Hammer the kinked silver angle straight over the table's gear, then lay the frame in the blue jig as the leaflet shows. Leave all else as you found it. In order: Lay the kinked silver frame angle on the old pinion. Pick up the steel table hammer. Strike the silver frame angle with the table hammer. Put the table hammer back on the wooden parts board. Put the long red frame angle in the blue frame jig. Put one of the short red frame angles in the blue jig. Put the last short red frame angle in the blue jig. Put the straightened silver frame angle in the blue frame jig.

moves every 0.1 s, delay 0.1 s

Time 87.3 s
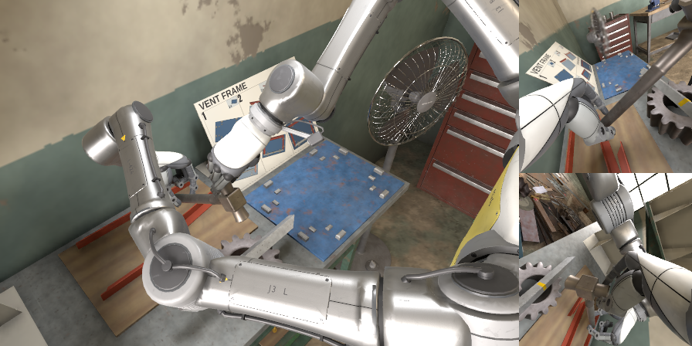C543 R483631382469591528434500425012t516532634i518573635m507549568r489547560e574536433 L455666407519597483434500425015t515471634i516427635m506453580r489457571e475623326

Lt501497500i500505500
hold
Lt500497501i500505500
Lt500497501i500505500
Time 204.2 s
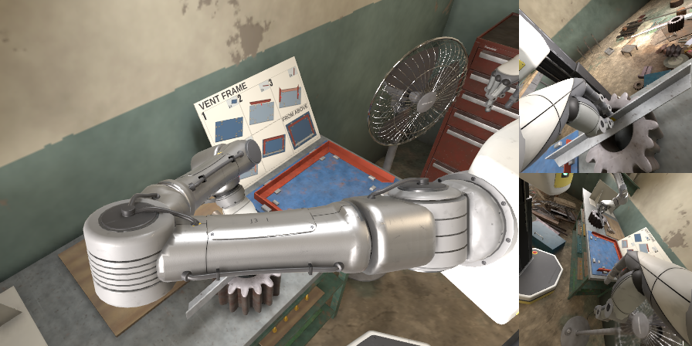C543 R667643472500600500403500477031t513518634i516583636m507547580r489544571e748580417 L494681373500600500427500568000t517457634i526443635m506443635r489454560e462595316

Lt501479492
Lt501479492m500510495
L501494499t501479492
L501486499t501479491
L503480500t501480491
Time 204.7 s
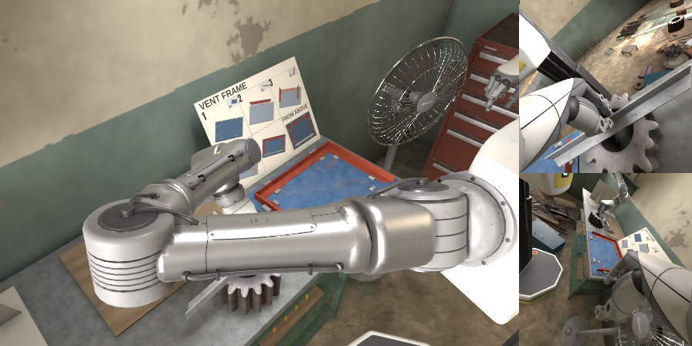C543 R667643472500600500403500477031t513518634i516583636m507547580r489544571e748580417 L494680373500600500427500568000t517457634i526443635m507443635r489453560e462595316

L507478503t501480491
L516481509t501480491i497511495
L527486516500501500500t501480491
L540491525t501479492e496509537
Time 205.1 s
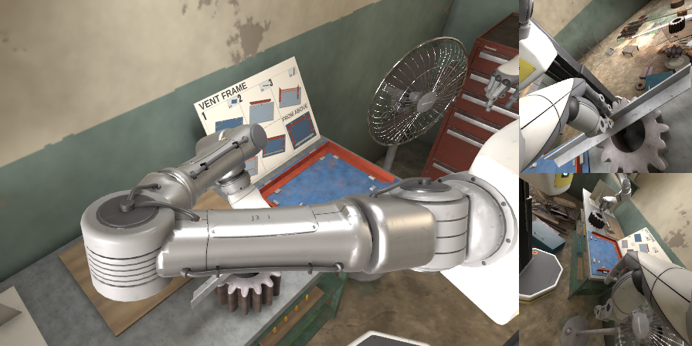C543 R667643472500600500403500477031t513518634i516583636m507547580r489544571e748580417 L498672375500600500427500568000t517457634i525443635m507443635r489453560e462592317

L551495532500502500500t501479492i498510496e496514551
L558497536t501479492e499518561
L561498538500501499500t501479491e503520566
L561499539500501499500t501479491e510522570
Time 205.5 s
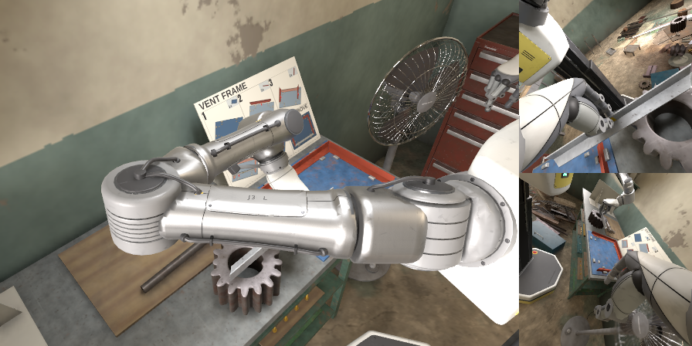C543 R667643472500600500403500477031t513518634i516583636m507547580r489544571e748581417 L523671391500600499429500570000t517457634i526443635m507443635r489453560e461600343

L560499540500501498500t501479491e516520571
L560501540499501497500t501479492e522520570
L559501541499500497500t501479491e529521568
L558502543499500497500t501479491e533519564
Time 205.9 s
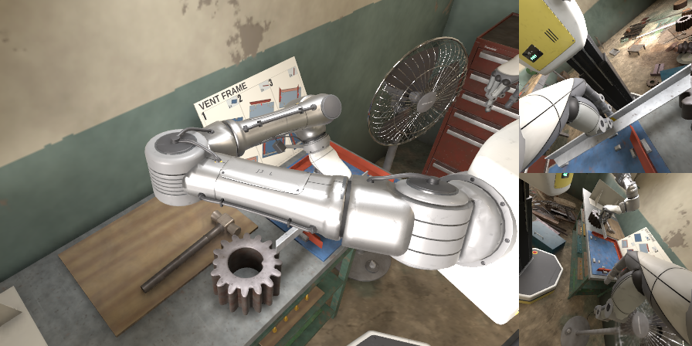C543 R667643472500600500403500477031t513518634i516583636m507547580r489544571e748581416 L545671407501600497430503571000t517457634i526443635m507443635r489453560e467606366

L557504543498500496500t501479491e538519560
L551513538498500496500t501479491e539521551
L542528531499500496500t501479491e536527538
L530542521499500497500t501479491e530532525
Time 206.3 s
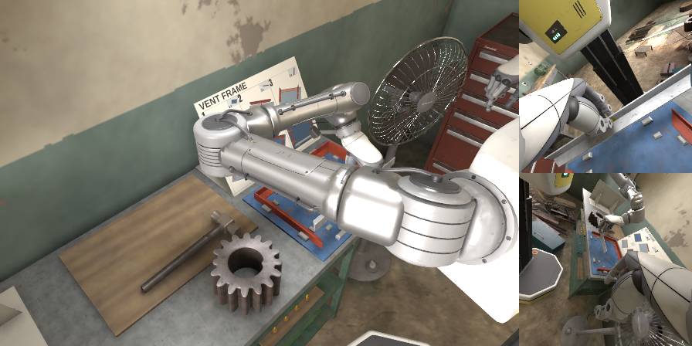C543 R667643472500600500403500477031t513518634i516583636m507547580r489544571e748580416 L567676424505600493431509571000t517457634i526443635m507443635r489453560e482614391

L518549513499500497500t501479491e523535513
L509541506t501479491e515528505
L503521501t501479491
Lt501479491
